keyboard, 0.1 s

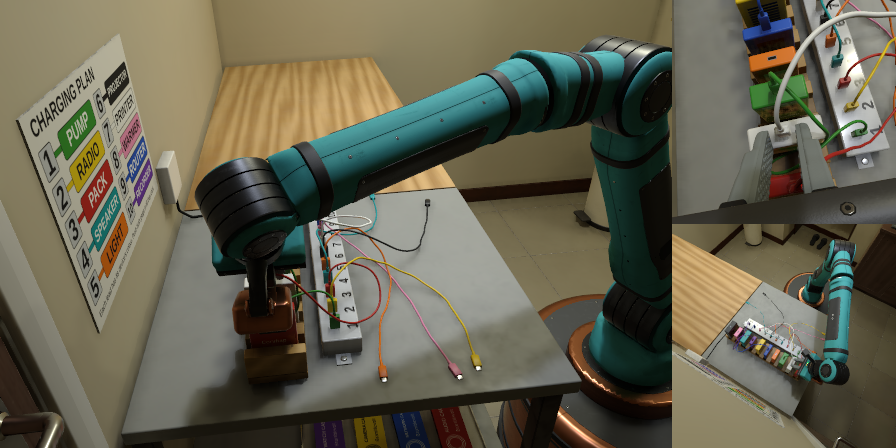R -116 443 589, -6 81 59, 99 0 10, 22. Base. Camera 1399, -2 53 85, 100 4 0

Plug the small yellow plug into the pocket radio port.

> d2 r13 s5
